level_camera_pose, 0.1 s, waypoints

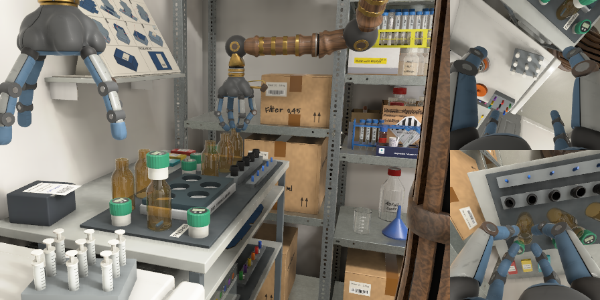R 41 246 1514, 0 100 0, -95 0 -30, 42, tips 0 -30 179, 31 0 179, 0 31 179, -31 0 179. L -253 106 668, 0 100 0, 50 0 87, 195, tips 0 110 179, 110 0 179, 0 -110 179, -110 0 179. Base. Camera 398, 0 22 98, 100 -1 0
R510561628500600500405500470042t500500500i500500500m500500500r500500500 L437527417500600500550500587195t500500500i500500500m500500500r500500500 B500500500

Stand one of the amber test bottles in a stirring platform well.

R510565629500600500405500470014t500511498i488500497m500488497r512500497 L437527417500600500549500587195
